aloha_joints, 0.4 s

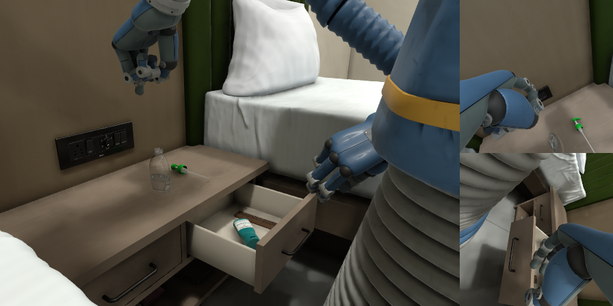R joints 68 -8 -7 122 -10 101 -57, 305 -259 174, 46 -32 -82, 53 85 -3, 48, tips 26 38 198, 42 112 199, 11 111 200, -18 65 106. L joints 101 8 46 99 45 49 -58, 677 -36 398, 0 -13 -99, -100 0 0, 0, tips 55 -124 151, 50 -176 193, 9 -65 103, -18 -61 95. Torso joints 156. Camera 100 495 528, 54 -77 -34, -82 -58 1
[1.759, 0.139, 0.808, 1.724, 0.778, 0.853, -1.005, 0.00, 0.055, -0.124, 0.151, 0.050, -0.176, 0.193, 0.009, -0.065, 0.103, -0.018, -0.061, 0.095, 1.194, -0.141, -0.121, 2.132, -0.171, 1.761, -0.987, 0.31, 0.026, 0.038, 0.198, 0.042, 0.112, 0.199, 0.011, 0.111, 0.200, -0.018, 0.065, 0.106, 0.156]

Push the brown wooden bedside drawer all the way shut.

[1.758, 0.138, 0.808, 1.722, 0.780, 0.852, -1.007, 0.00, 0.055, -0.124, 0.151, 0.050, -0.176, 0.193, 0.009, -0.065, 0.103, -0.018, -0.061, 0.095, 1.162, -0.133, -0.120, 2.143, -0.156, 1.802, -1.005, 0.31, 0.026, 0.038, 0.198, 0.042, 0.112, 0.199, 0.011, 0.111, 0.200, -0.018, 0.065, 0.106, 0.156]
